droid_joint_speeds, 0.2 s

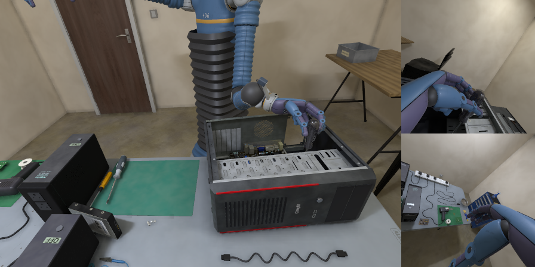R joints 106 18 -83 74 -109 85 -124, 871 10 627, 0 0 -100, 100 0 0, 116, tips 15 -27 139, 23 111 142, 6 111 142, -11 112 137. L joints 15 7 44 104 -63 -63 125, 499 881 237, 49 82 -30, 85 -53 -6, 27, tips 15 -20 146, 23 -63 142, 6 -62 141, -10 -36 58. Torso joints 468. Camera 1057 1096 598, -50 -67 -55, -76 64 -9

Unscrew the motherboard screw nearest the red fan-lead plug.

[0.00, 0.00, 0.00, -0.01, 0.00, 0.00, -0.01, 0.00, 0.000, 0.000, 0.000, 0.000, 0.000, 0.000, 0.000, 0.000, 0.000, 0.000, 0.000, 0.000, 0.44, 0.16, -0.25, -0.67, -1.07, -1.19, 0.80, 0.89, -0.002, -0.023, -0.008, 0.001, 0.008, -0.004, -0.002, 0.009, -0.006, 0.000, 0.000, 0.000, -0.006]
